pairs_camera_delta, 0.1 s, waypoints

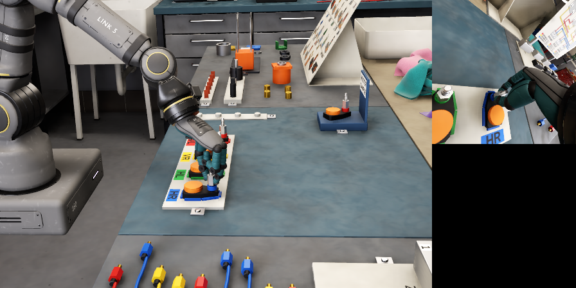R -9 59 1015, 4 92 38, 72 24 -65, 3, tips 14 28 104, 15 49 106, 6 38 53. Base. Camera 469, -4 -93 -37

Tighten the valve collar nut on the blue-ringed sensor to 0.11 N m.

position x=+1 y=+2 z=+0 rotation rx=-0.3 ry=+16.4 rz=+6.6 grip=-3 thumb thumb_x=+4 thumb_y=+16 thumb_z=-6 index index_x=+1 index_y=-16 index_z=-7 middle middle_x=+0 middle_y=+0 middle_z=+0 | base forward=-1 left=+0 turn_left=+0.0
